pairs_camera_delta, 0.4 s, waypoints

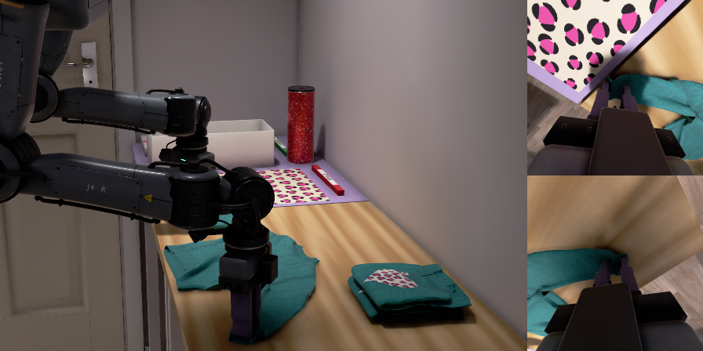R -27 227 1251, -1 96 28, -37 26 -89, 22. L -155 65 1794, -1 96 28, 73 20 -65, 24. Base. Camera 595, 1 -96 -28

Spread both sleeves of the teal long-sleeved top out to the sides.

R: position x=+0 y=-15 z=-5 rotation rx=+0.0 ry=+0.1 rz=+0.0 grip=+7 | L: position x=+1 y=-15 z=-4 rotation rx=+0.0 ry=-0.1 rz=+0.0 grip=+4 | base forward=+0 left=+0 turn_left=+0.0
